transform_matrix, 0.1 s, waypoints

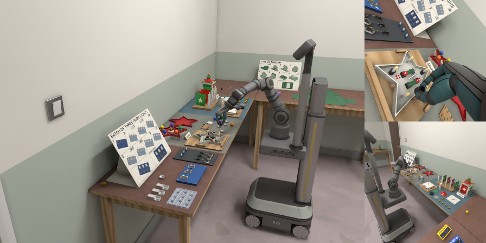R 422 358 897, -1 0 -100, 92 39 -1, 4, tips 12 27 105, 13 50 105, 6 38 53. Base. Camera 21 2173 1640, 32 -87 -37, -94 -34 -1
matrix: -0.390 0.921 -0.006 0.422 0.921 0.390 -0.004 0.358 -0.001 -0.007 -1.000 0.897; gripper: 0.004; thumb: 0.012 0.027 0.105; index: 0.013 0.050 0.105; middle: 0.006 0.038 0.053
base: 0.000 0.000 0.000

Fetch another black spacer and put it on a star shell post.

matrix: -0.382 0.924 -0.005 0.421 0.924 0.382 0.002 0.367 0.004 -0.004 -1.000 0.878; gripper: 0.000; thumb: 0.014 0.040 0.100; index: 0.015 0.038 0.101
base: 0.000 0.001 0.001
